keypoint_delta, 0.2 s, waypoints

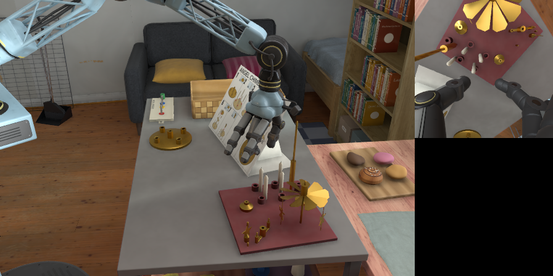R 153 594 1044, -5 100 -5, -71 -7 -70, 44, tips 0 -37 175, 30 123 158, 0 31 177, -30 123 158. Camera 798, -1 48 88, 100 2 0

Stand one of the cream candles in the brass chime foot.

R502541524499500506502499490t500501500i500502499m500504501r500502499
